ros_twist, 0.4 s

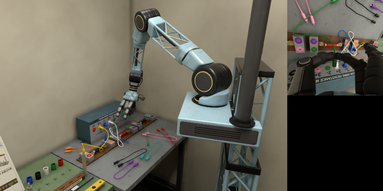R 597 -377 175, 10 28 -96, 20 94 29, 0, tips 0 -12 159, 30 95 176, 0 8 162, -30 95 176. Base. Camera 78 1042 832, 26 -91 -32, -96 -28 1

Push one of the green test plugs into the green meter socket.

twist: {linear: {x: 0.116, y: -0.040, z: -0.166}, angular: {x: 0.08, y: -0.06, z: 0.00}}
gripper: {position: 0.000}
thumb: {thumb_x: 0.000, thumb_y: 0.000, thumb_z: 0.000}
index: {index_x: 0.000, index_y: 0.000, index_z: 0.000}
middle: {middle_x: 0.000, middle_y: 0.000, middle_z: 0.000}
ring: {ring_x: 0.000, ring_y: 0.000, ring_z: 0.000}
cmd_vel: {linear: {x: 0.000, y: 0.000}, angular: {z: 0.000}}
